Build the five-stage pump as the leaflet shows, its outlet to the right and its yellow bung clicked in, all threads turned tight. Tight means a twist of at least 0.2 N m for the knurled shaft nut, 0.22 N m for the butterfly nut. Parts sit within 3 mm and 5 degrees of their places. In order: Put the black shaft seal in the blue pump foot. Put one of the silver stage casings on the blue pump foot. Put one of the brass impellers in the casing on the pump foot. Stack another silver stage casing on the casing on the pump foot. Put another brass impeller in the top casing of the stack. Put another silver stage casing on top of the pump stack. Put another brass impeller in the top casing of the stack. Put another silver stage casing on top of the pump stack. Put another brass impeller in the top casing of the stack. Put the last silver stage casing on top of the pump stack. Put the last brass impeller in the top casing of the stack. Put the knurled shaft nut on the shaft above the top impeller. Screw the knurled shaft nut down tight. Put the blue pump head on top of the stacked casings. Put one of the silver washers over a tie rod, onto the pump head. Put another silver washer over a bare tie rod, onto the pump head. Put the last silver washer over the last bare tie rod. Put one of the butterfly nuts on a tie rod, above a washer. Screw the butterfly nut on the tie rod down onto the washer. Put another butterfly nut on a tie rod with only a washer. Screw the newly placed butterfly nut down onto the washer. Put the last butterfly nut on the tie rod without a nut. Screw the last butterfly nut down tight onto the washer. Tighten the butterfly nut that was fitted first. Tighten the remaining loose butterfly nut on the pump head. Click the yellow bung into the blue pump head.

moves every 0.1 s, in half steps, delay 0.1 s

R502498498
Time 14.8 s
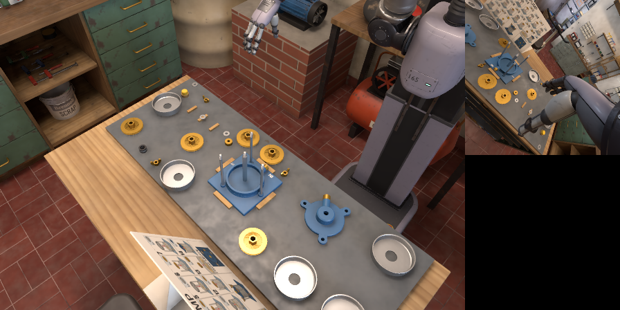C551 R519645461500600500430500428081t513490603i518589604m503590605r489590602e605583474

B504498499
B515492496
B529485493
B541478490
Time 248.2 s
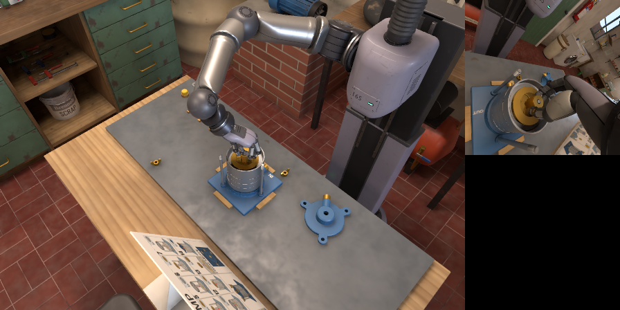C551 R503685396500600500598500481019t512523605i520555606m505555606r492534555e504633467

R502500502500558502500t502516495i499492498m500494497
R504498502500598502500i499492498m500493497r500500497
R504498502500626502500i499491498m500492497
R504498502498638500500r500500498e518484606
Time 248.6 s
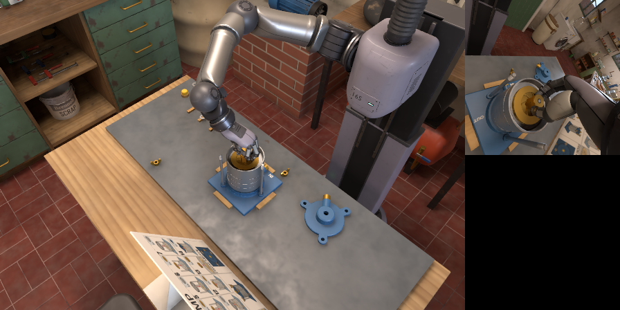C551 R503686397499600501587502450017t511525604i520555605m506555605r492534552e504632473

R504498502498642500500t504514495m499492497r500500498
R506498500496638498500r500500498
R506496500496628498500
R506496500494618500500t503514496r500500498
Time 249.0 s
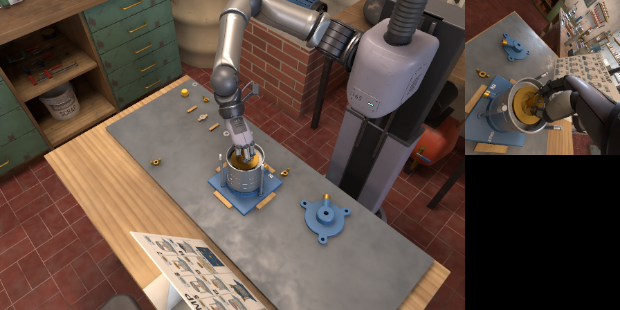C551 R503686397499600502529502404017t512525604i520555605m505554605r492534550e508628488

R506496498496608500500
R506496498496602500500
R506498500498598500500r500501499e564392442
R506498500500606500500e544428442
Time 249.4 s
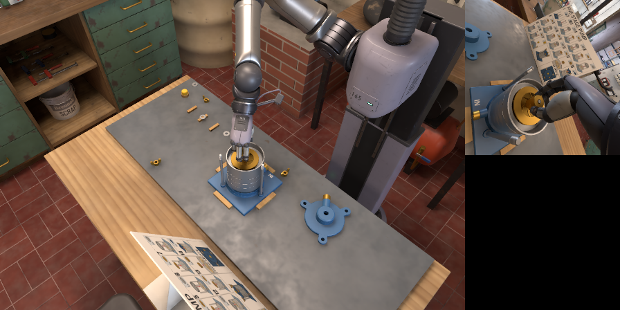C551 R503686397500600501471501404017t511524604i520554605m505553604r492534548e515613487

R506498500500620502500e530452432
R504496498498632502500t505515495r500501499
R504496498498640504500
R504496496498642506500
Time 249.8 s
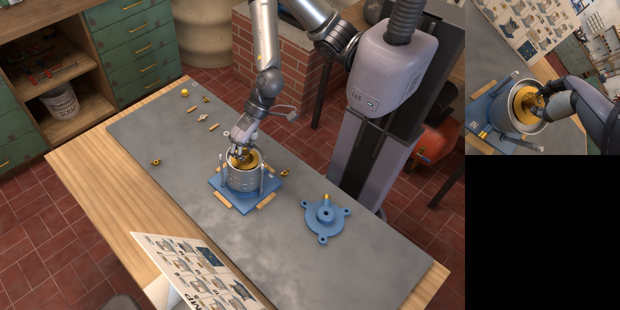C551 R504686397501600501414502449017t512525604i520555605m505554605r492535547e523601473

R504498496500644504500
R504498496500644504500
R504496496500644504500
R504496496500618502500
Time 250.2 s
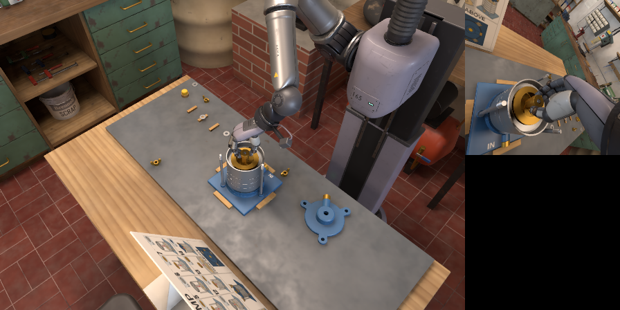C551 R504686397501600500401501514017t512524604i520554605m505553604r492536547e528598458

R504496496502576502500
R504498496
hold
hold
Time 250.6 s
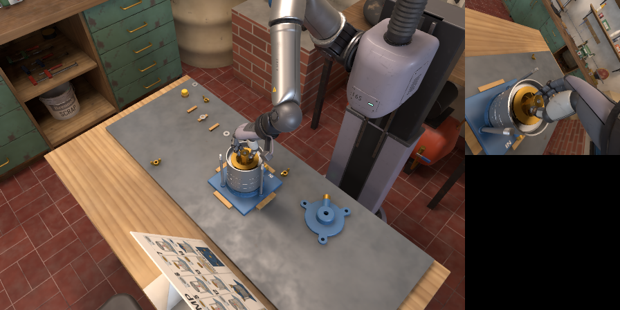C551 R504686397500600500416500554017t512525604i520555605m505553605r492536547e532599446

hold
Rt503515496m500494498r499501500
R502496496500498500500t502507498i499496499m500497499r500501500
R502496496500490500500t500499500i500501500m500500499r500499500
R502498496500454500500t500498500i500502500m500501500r501499500e492492532
R502498498500414500500t500497500i500502500m500502500
